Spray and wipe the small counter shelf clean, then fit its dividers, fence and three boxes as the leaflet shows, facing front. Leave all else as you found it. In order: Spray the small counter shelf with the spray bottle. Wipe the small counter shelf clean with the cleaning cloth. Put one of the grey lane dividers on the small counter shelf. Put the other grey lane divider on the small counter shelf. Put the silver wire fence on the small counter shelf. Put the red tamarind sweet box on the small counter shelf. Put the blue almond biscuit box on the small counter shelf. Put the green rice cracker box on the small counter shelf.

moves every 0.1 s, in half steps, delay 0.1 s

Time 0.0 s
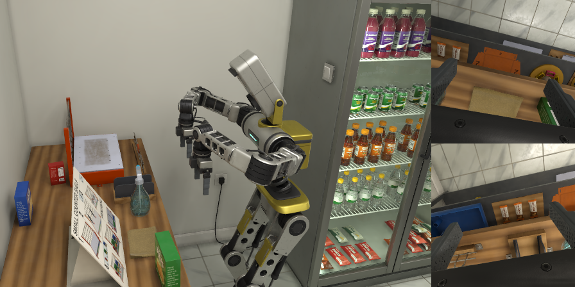C524 R475707679500600500530500405110e485663750 L495701593500600500530500405110e541651538

hold
R500494500 L500494500
R500480500e500482500 L500480500e500482500
R500464500e500464500 L500464500e500464500
R500456500e500456500 L500456500e500456500
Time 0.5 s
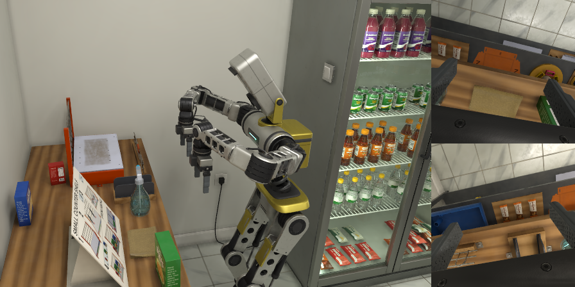C524 R475702679500600500530500405110e485659750 L495696593500600500530500405110e541647538

R500458500e500458500 L500458500e500458500
R500466500e500462500 L500466500e500462500
R500482500e500476500 L500482500e500476500
hold
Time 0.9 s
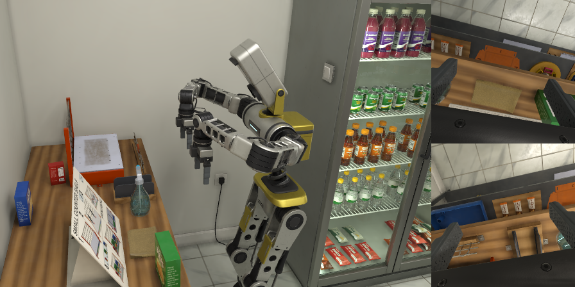C524 R475695679500600500530500405110e485652750 L495689593500600500530500405110e541641538

R500500500
L500498500
hold
hold
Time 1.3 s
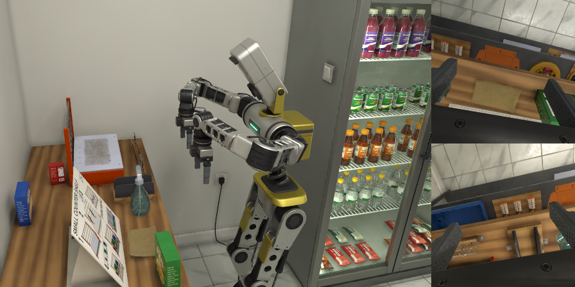C524 R475695679500600500530500405110e485651750 L495689593500600500530500405110e541640538

B503500495
B508500482
B516500466
B523499452
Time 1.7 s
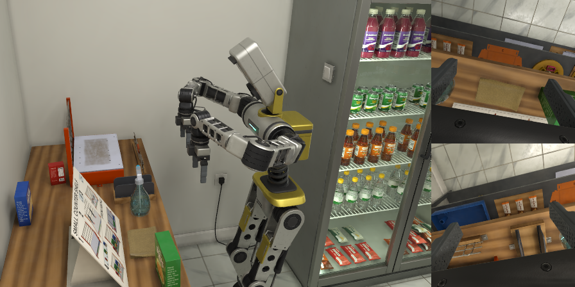C524 R473695683500600500525500403110e487651753 L489689596500600500525500403110e532640539

R499502502 L496502503 B528498441
L496500503 B531498434
R501500503 B532498431
B532498432
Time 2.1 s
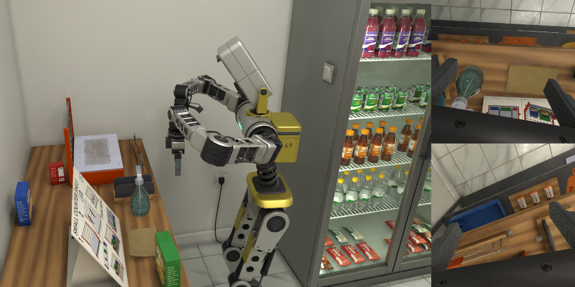C524 R468695698500600500508500400110e492651763 L468689609500600500509500400110e506640544

B530498436
B526499444
B520499456
B513499471
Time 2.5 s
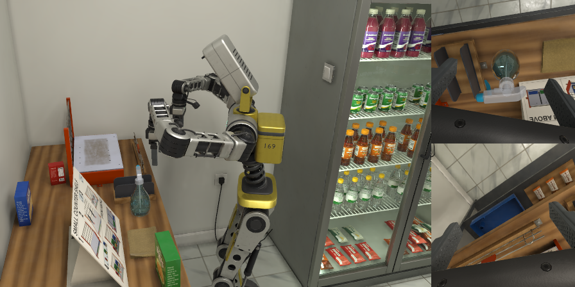C524 R465695714500600500490500401110e501651774 L449689627500600500490500400110e473639557

R501498498 L504500497 B506500487
R499498497
L502500496
R500500500
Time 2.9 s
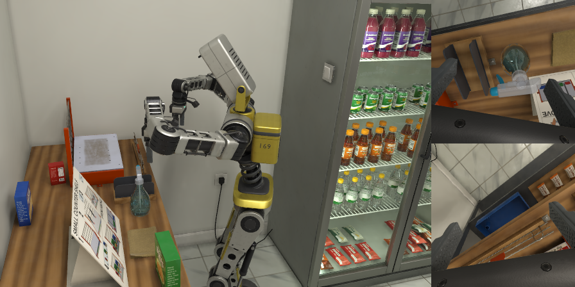C524 R464695716500600500486500401110e504651776 L446689630500600500487500401110e464640561

hold
hold
hold
L524490496
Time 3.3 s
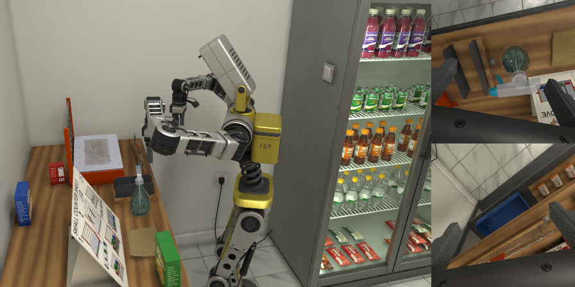C524 R464695717500600500486500401110e504651776 L446689630500600500487500401110e465640561

L547480494
L562472492
L564472491
L554478493
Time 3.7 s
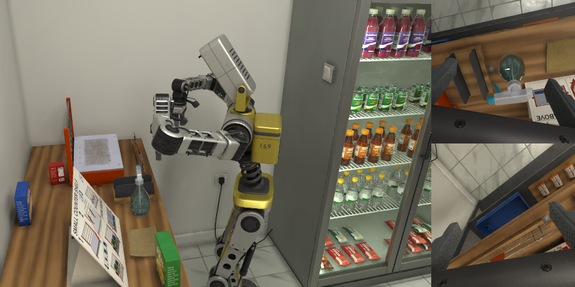C524 R464695717500600500486500401110e504651776 L456684629500600500486500401110e467638558

L538484494
L520492496
hold
hold
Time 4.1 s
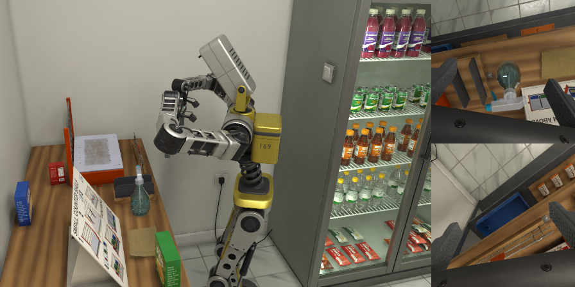C524 R464695717500600500486500401110e504651776 L463682628500600500486500401110e469636556

hold
L501500503
L502506510505498498500
L501516525513498495500
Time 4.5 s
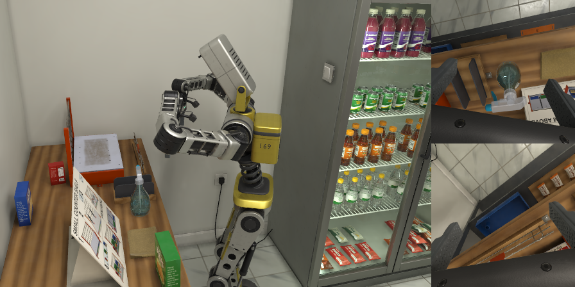C524 R464695717500600500486500401110e504651776 L463682629500600502487502401110e469636556

L502528541522496491500
L504534555532492489500
L507538568540488486500
L511536579546486482500
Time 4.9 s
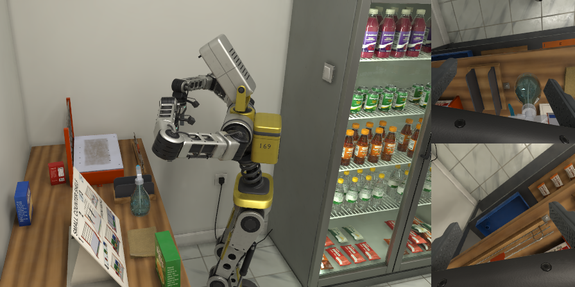C524 R464695717500600500486500401110e504651776 L464689640508597524494524403110e467644556

L510532585551482478500
L509524587554478475500e497570492
L508516581554476475500e502576487
L505506573554476475500e509570486
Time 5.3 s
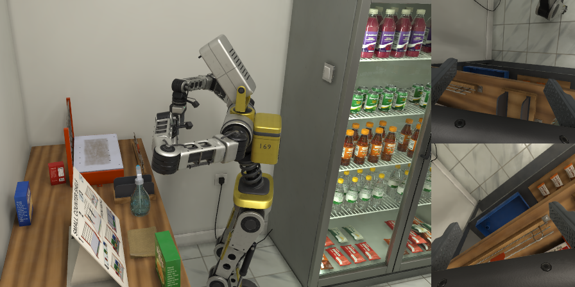C524 R464695717500600500486500401110e504651776 L466695658517578560515558420110e466658554

L501498563551474476500e514562485
L497494552547474476500e516562490
L494490539542476478500
L493490528534478481500
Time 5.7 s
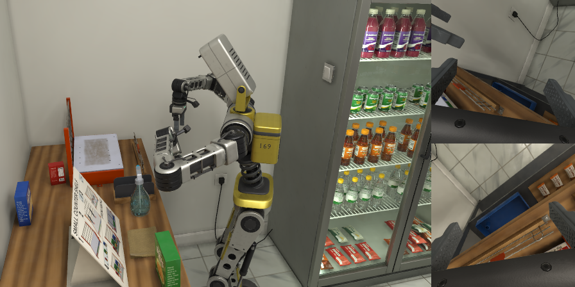C524 R464695717500600500486500401110e504651776 L466694669516552584537575446110e468668552

L493492519527482484500
L494494513520488490500
L496496505512494494500
hold
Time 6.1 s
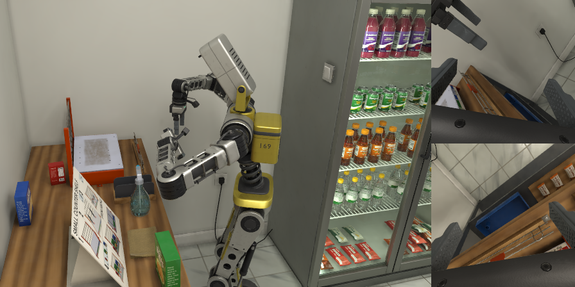C524 R464695717500600500486500401110e504651776 L465692673510535593550579465110e471675551

hold
hold
L496504500507492495500
L490508497514484489500
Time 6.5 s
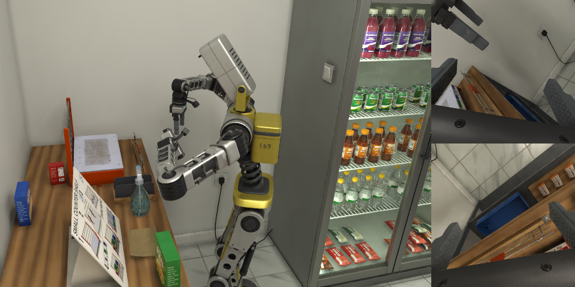C524 R464695717500600500486500401110e504651776 L464693673508532594553579469110e472676550

L487510494519480484500
L485510495522478482500
L485510495523476480500
L485512490523476480500
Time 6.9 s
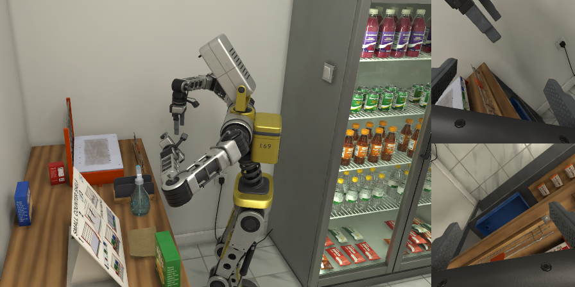C524 R464695717500600500486500401110e504651776 L461695672495516599567574491110e477680547

L485512486522476482500e517510488
L484514481522474482500e514504489
L483516476521474484500e522512486
L487518472521474484500
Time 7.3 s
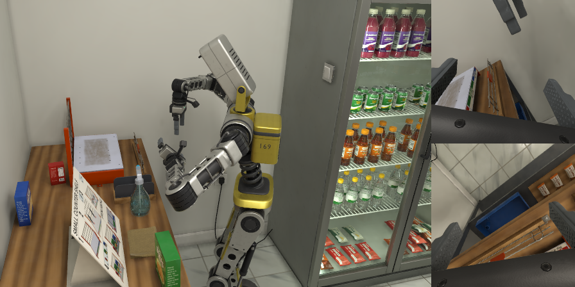C524 R464695717500600500486500401110e504651776 L458697669480503598575565513110e479682545

L487518467519472483500
L489518464519472483500
L490520460519472483500
L493522454519470484500
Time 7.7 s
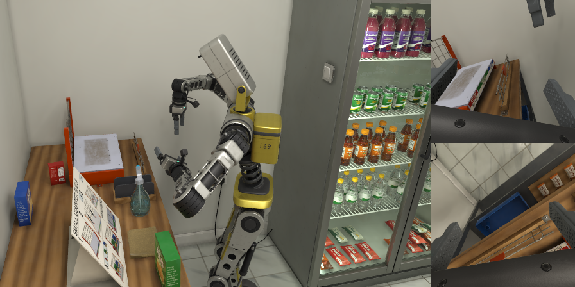C524 R464695717500600500486500401110e504651776 L455701661460493591577551538110e486686542

L497522450518470486500
L499522446518470486500
L498522444518470486500
L500522445518468486500
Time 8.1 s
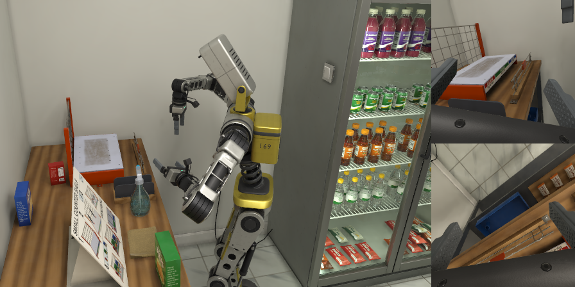C524 R464695717500600500486500401110e504651776 L455707648437486576569534564110e495689539

L496520449515466487500
L491516458514466489500
L486510469513466491500
L481508475511464492500
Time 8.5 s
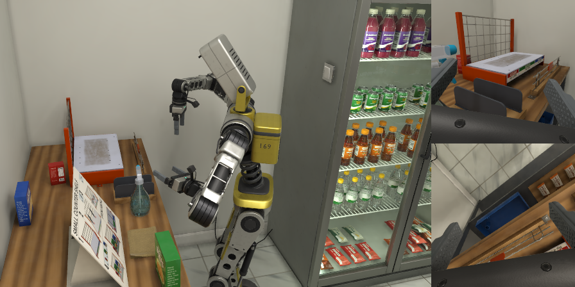C524 R464695717500600500486500401110e504651776 L454710639420485559555522580110e498692539

L478506481509464491500
L477504482507464490500
L478502485507464490500
L478504485508462493500
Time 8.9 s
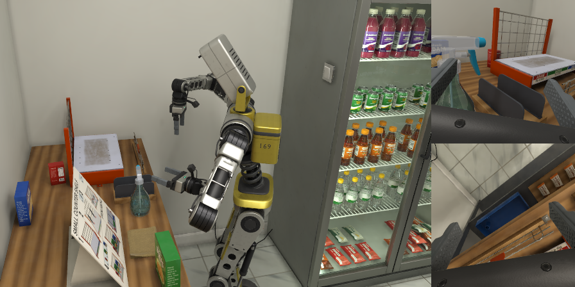C524 R464695717500600500486500401110e504651776 L449711635407488534533513594110e498702545

L479506483508462493500
L479504483508464493500
L481504484508464493500e491540551
L482502482508464493500
